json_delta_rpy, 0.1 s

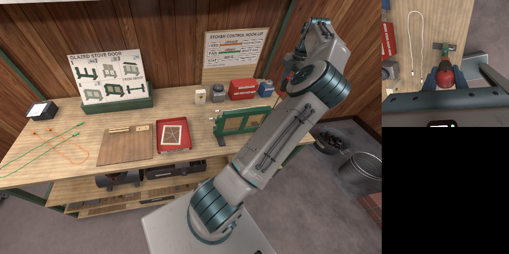R 335 -576 352, -1 1 -100, -99 12 2, 31. Base. Head -28 50. Camera -9 113 779, 57 -30 -77, -47 -88 0

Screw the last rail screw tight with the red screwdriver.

{"arm": {"position": {"x": 0.7, "y": -0.5, "z": 0.3}, "rotation": {"roll": 0.2, "pitch": -0.1, "yaw": 11.6}, "grip": 0.20}}
